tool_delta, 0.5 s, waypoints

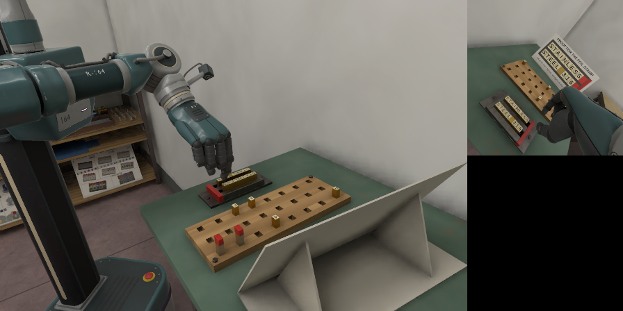R -56 279 525, 4 100 -1, 72 -4 -69, 9, tips 15 30 124, 15 64 126, 7 44 72, -10 41 64, -22 41 57. Camera 353, -4 43 90, 100 9 0

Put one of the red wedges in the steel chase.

R463534501501500457499t500499500i500500500m500500502r500500502l501498502
